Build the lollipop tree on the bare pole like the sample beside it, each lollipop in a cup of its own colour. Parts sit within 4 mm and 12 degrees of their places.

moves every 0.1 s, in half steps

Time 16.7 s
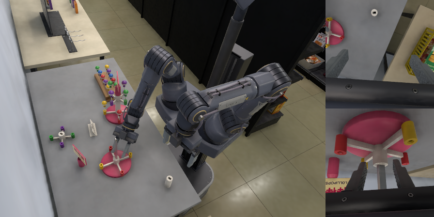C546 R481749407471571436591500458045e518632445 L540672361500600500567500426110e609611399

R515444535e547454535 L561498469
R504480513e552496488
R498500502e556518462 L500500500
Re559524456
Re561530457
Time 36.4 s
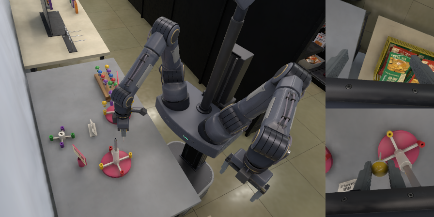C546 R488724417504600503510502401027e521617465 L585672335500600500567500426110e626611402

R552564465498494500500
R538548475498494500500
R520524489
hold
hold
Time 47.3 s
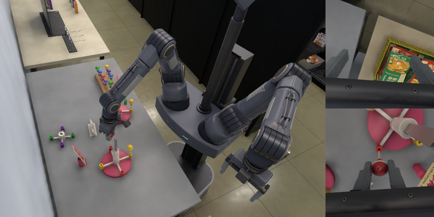C546 R470734419498600499463498407027e518624456 L585671335500600500567500426110e626611402

hold
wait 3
R499498504
hold
hold
hold
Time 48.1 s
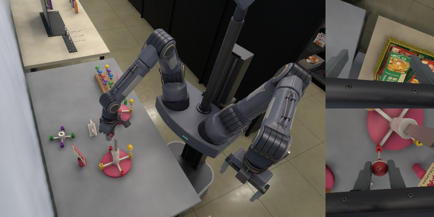C546 R470734419498600498463498407027e518623456 L585671335500600500567500426110e626611402

R502502500504500503500
R502506498508500503500
R502512498508500503500
R500516500504500503500
R500522502
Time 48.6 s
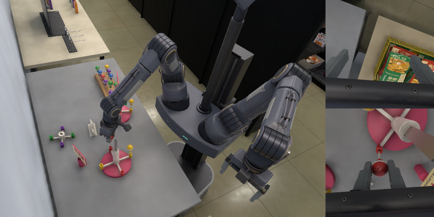C546 R470737418496600503463501407027e519626452 L585671335500600500567500426110e626611402

R500524502
R500526502
R500524502
R499514504
hold
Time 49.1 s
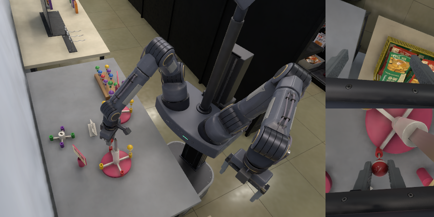C546 R470743418496600503463501407027e517629449 L585671335500600500567500426110e626611402

R502500502
hold
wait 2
R500498502500500500514
hold
hold
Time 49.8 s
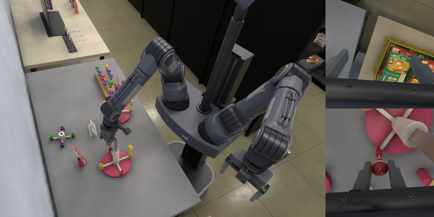C546 R470743418496600503463501407035e517629449 L585671335500600500567500426110e626611402

hold
hold
hold
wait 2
R502474502
R497448506
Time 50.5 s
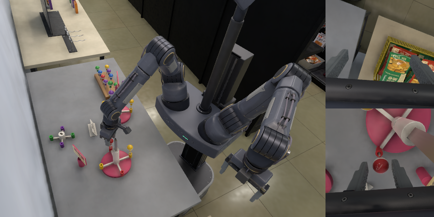C546 R470741418496600503463501407041e518628450 L585671335500600500567500426110e626611402

R480444525
R456456550e487480534
R437472569e468486536
R429486582e456492538
R430494589498500498500e454496540
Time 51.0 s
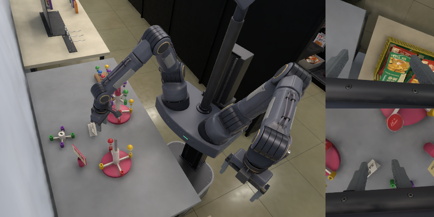C546 R459731431496600503463501407041e513623460 L585671335500600500567500426110e626611402

R435494593e457496542
R440494600
R451496600
R456496607500500500500
R464498608
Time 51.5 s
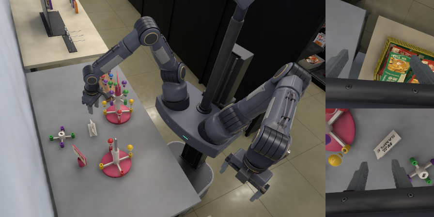C546 R444730457497600502463501407041e503621472 L585671335500600500567500426110e626611402

R469498611
R473498609498500498500
R473498611
R475500612
R479502612
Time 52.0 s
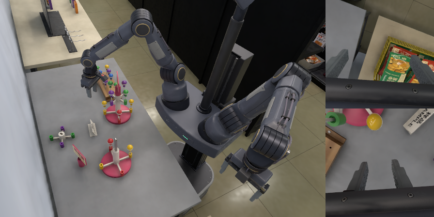C546 R436730488498600501463500407041e497620487 L585671336500600500567500426110e626611402

R485502613
R493504612500500498500
R499508613
R507512612
R514514609
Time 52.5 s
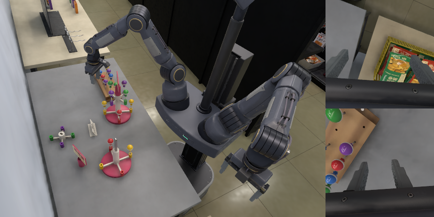C546 R436733518499600501463500407041e493622500 L585671336500600500567500426110e626611402

R522514608500500500500
R527514605
R525514591
R518510565500500500500
R511504534
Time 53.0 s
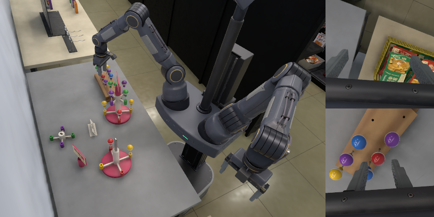C546 R441736541500600500463500407041e490624510 L585671336500600500567500426110e626611402

R506502511
hold
R502498500
R502502500
R500522500498502498500
R500546498
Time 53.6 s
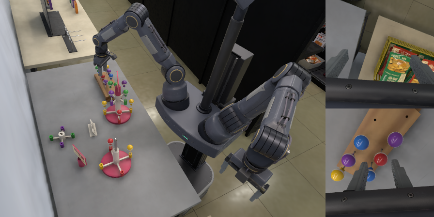C546 R441738541500600500463500407041e489626510 L585671336500600500567500426110e626611402

R500552498
R500542500
R502522500
R502506500
hold
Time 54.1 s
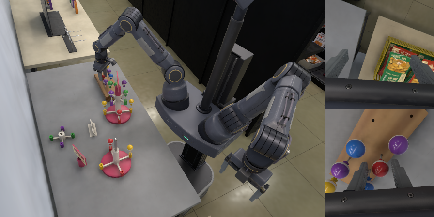C546 R441747541501600500462500407041e483631511 L585671336500600500567500426110e626611402

R502498500500500500483
R502498500
hold
hold
R502498500500500500494
hold
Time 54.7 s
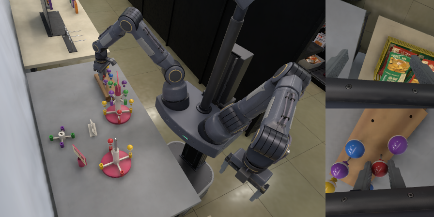C546 R441747541501600500462500407027e483631511 L585671336500600500567500426110e626611402

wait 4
R502498498
hold
hold
hold
R504470501
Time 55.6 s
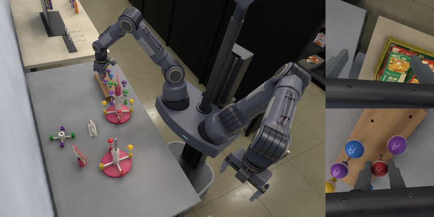C546 R441747540501600500462500407027e484630510 L585671336500600500567500426110e626611402

R502438498e532470491
R492412487
R480402473500502500500
R466408456500504500500
R456416441500506500500
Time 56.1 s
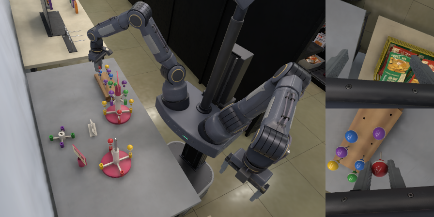C546 R435724533501600500461500408027e493622507 L585671336500600500567500426110e626611402

R455432424500506500500
R460442415500506500500
R476454405500508500500
R489464395500508500500
R508478392500506500500
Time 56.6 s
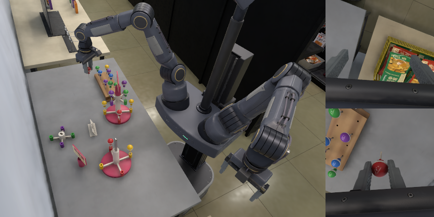C546 R428712508501600500455501411027e497619499 L585671336500600500567500426110e626611402

R521488390500506500500
R530494391500506500500
R534498392500506500500e526490461
R536500392500506500500
R536500392500506500500
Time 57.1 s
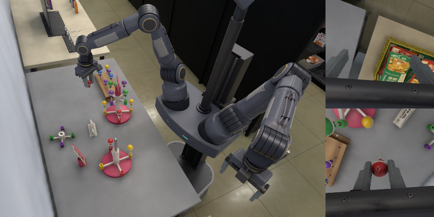C546 R435711482501600501450501413027e503616490 L585671336500600500567500426110e626611402

R536498392500506500500
R536498392500506500500
R536498394500506500500
R536498392498508500500
R534500394498508500500
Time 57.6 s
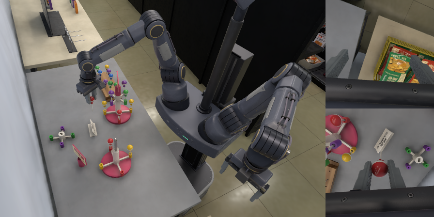C546 R444711451501600501444502417027e508617479 L585671335500600500567500426110e626611402

R536500392500506500500
R536498392500506500500
R534498396500506500500
R536500392500506500500
R536500392500506500500
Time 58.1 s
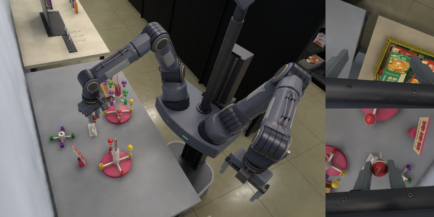C546 R453711421501600502440502420027e512621463 L585671335500600500567500426110e626611402

R540502395498506500500
R543508401498506500500
R552520407500506500500e523536439
R561532414500508500500e529536442
R569544431500508500500e531528452
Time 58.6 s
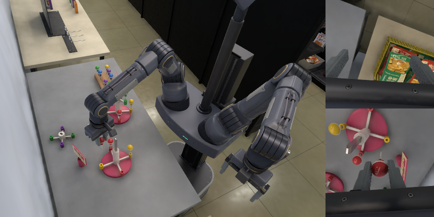C546 R467716396501600502434503425027e517630448 L585671335500600500567500426110e626611403

R579556443500506498500e535524459
R579562461500506500500e538520465
R581566472498506500500e539520469
R570558480498506500500
R551542485
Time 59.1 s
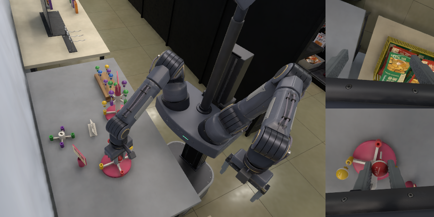C546 R486732386502600502431503428027e527635439 L585671335500600500567500426110e626611403

R529524492500502500500
hold
hold
hold
hold
R499498504
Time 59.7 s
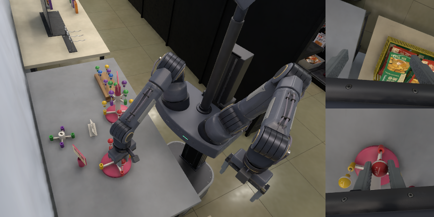C546 R489734385502600503430503428027e529636438 L585671335500600500567500426110e626611402

R497498506
hold
hold
R500498502
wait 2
R502506500504500501500
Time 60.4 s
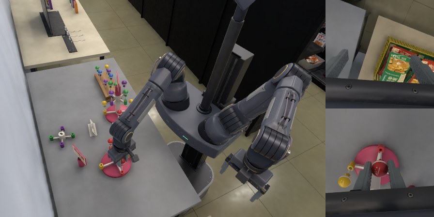C546 R488734386502600503430503428027e529636438 L585671335500600500567500426110e626611402

R504514499508500501500
R502522498
R500528500502500498500
R499532504
R499532504500500500500
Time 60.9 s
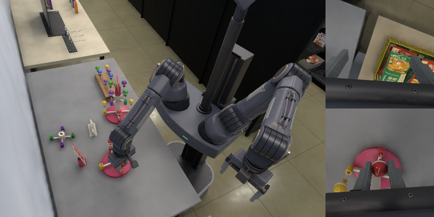C546 R488741385502600507430506429027e528641434 L585671335500600500567500426110e626611402

R500518502
hold
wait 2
R499500504500500500514
hold
hold
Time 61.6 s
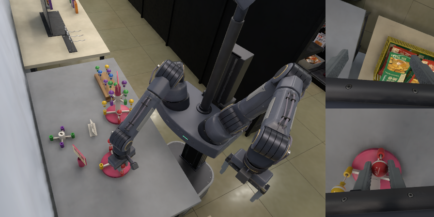C546 R488743385502600507430506429028e528642433 L585671335500600500567500426110e626611402

R502498502
hold
hold
hold
hold
R498468502
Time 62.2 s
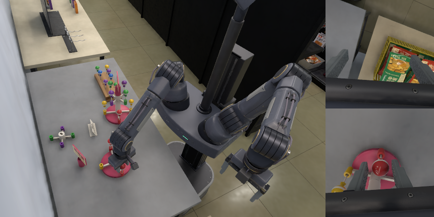C546 R489743385502600507430506429041e528642433 L585671335500600500567500426110e626611402

R498436500
R495408505
R490392515
R481394534500498500500
R474402551500496500500
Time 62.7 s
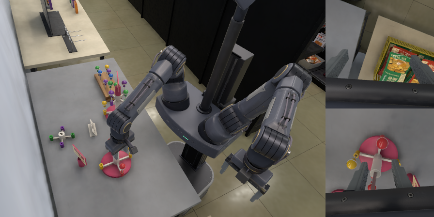C546 R485718389502600507431506428041e529632442 L585671335500600500567500426110e626611402

R465418572500494500500
R459434587498494500500
R455454598498494500500
R452468602500494500500
R452480604500494500500
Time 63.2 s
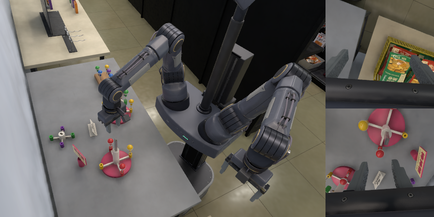C546 R474704412501600505435505424041e526619460 L585671335500600500567500426110e626611402

R451486608500494500500e485472558
R453490610500494500500
R454490604500494502500
R451490608500494502500
R452490606500494500500
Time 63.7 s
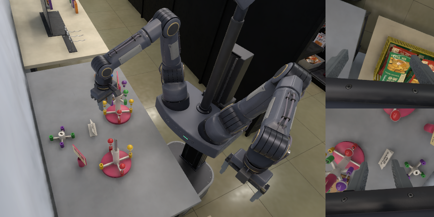C546 R462702441500600504439504421041e522612477 L585671335500600500567500426110e626611402

R454492604500494500500
R453494608500494500500
R459500609498492500500
R463504610498492500500
R469512611500494502500
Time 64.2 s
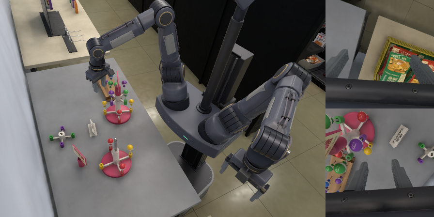C546 R451702469501600503445503417041e517610493 L585671336500600500567500426110e626611402

R475518610500494502500
R481526612500494500500
R487532613500494500500
R490536608500494500500
R492538608500494500500
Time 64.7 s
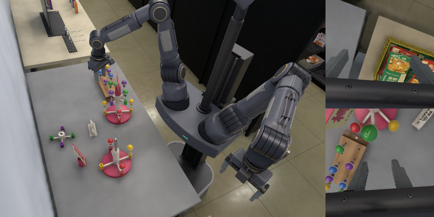C546 R447710498500600503450502414041e514611503 L585671336500600500567500426110e626611402

R494540610500494500500
R496540609498494502500
R494540606498492502500
R494542608500492500500
R494542610500492500500
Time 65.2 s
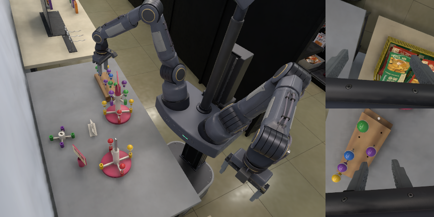C546 R445721526500600501455501411041e506615506 L585671336500600500567500426110e626611402

R496540611500494500500
R494538608500494502500
R496540609500494500500
R496542609500494500500
R494546606500494500500
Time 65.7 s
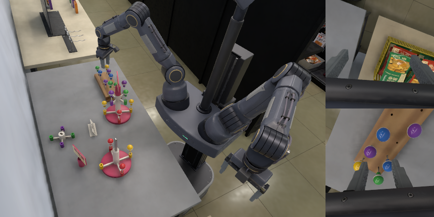C546 R444731552501600501460501409041e491624512 L585671336500600500567500426110e626611402

R496554592500494502500
R499564573500494502500
R500558540
R502542514500500500500
R502522502
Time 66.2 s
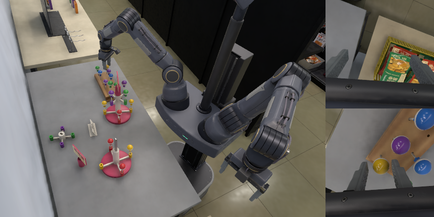C546 R443747568501600500463500407041e480637521 L585671336500600500567500426110e626611402

hold
hold
R502498500500500500483
R502498500
hold
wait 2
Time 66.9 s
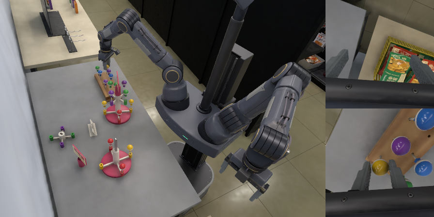C546 R443747567501600500463500407031e480637521 L585671336500600500567500426110e626611402

hold
R502498500500500502494
hold
R502498500500500500500
R502498500
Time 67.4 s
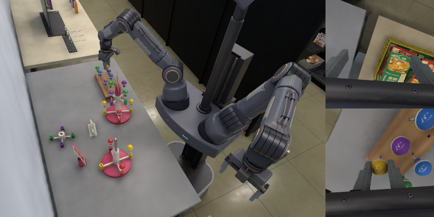C546 R443747567500600500463500407027e480637521 L585671336500600500567500426110e626611402

hold
hold
hold
R504498499
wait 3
R502470498e508488489
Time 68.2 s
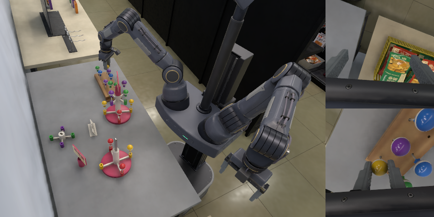C546 R443747567500600500463500407027e480637521 L585671336500600500567500426110e626611402

R502440498
R502412488
R502402474
R499406451
R498420431
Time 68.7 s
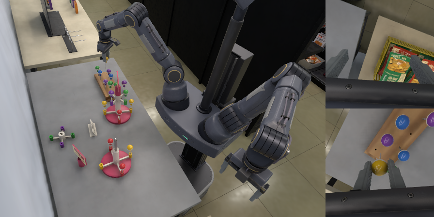C546 R443726562500600500463500407027e490626516 L585671336500600500567500426110e626611402

R495438410500500498500
R495456400
R494468394
R494474392
R494478392498500498500
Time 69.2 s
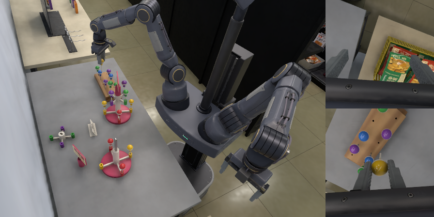C546 R441715535501600501463501407027e503616509 L585671336500600500567500426110e626611402

R494478392
R494478392
R494478390
R494480392
R494480390e500500460
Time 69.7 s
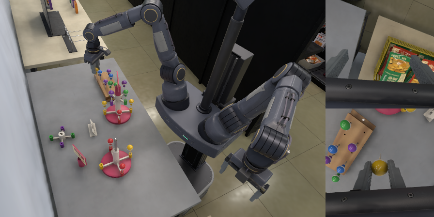C546 R438709506502600500463501407027e506614504 L585671336500600500567500426110e626611402

R496484390498500498500e497502455
R500488389
R506494390
R512502391
R518510393
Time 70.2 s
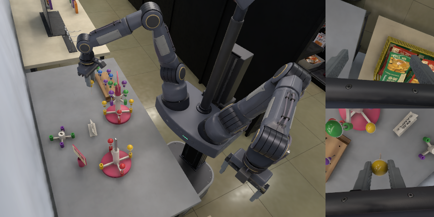C546 R438707480503600500463501407027e506615492 L585671336500600500567500426110e626611402

R522518396500500498500
R527526399
R531530400
R533532400498500500500
R535534400
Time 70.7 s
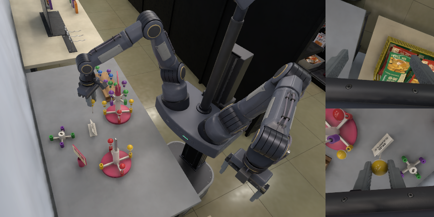C546 R444713452504600500463502407027e505618478 L585671335500600500567500426110e626611402

R535534400
R535534402
R535534402498500498500
R533534400e506534430
R533532404
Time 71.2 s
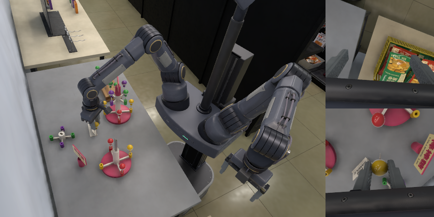C546 R454724422505600500463502407027e506625461 L585671335500600500567500426110e626611402

R533534402
R533534402
R535532404
R528528419
R521522440498500498500
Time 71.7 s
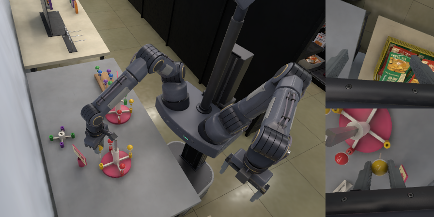C546 R461732399505600500463502407027e509637445 L585671335500600500567500426110e626611403

R511510469
hold
hold
hold
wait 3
R497500504
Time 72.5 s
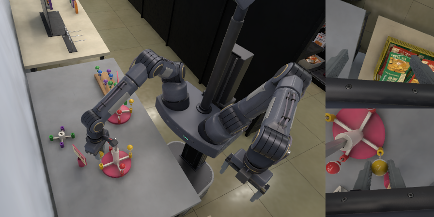C546 R463734393506600499463502407027e508639443 L585671335500600500567500426110e626611403

hold
hold
hold
R499500504503500496500
R497502504503500492500
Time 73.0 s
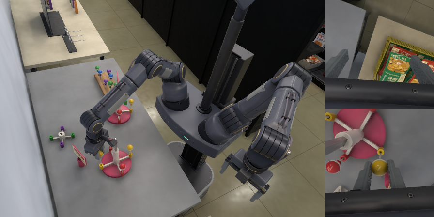C546 R463734393508600501463503407027e508640443 L585671335500600500567500426110e626611403

R496510501503500492500
R498516502
R500522502500500498500
R502524502
R502524502
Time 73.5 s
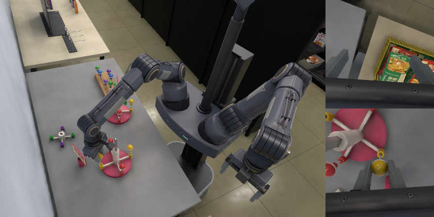C546 R462740393511599502463506407027e505644441 L585671335500600500567500426110e626611403

R502526502
R502516500
hold
R500498502
hold
R500498502500500500514
hold
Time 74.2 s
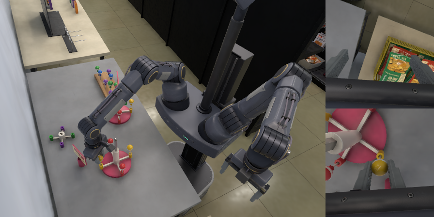C546 R462743393511599502463506407027e504645440 L585671335500600500567500426110e626611403

hold
hold
hold
hold
R497472504
R489444506
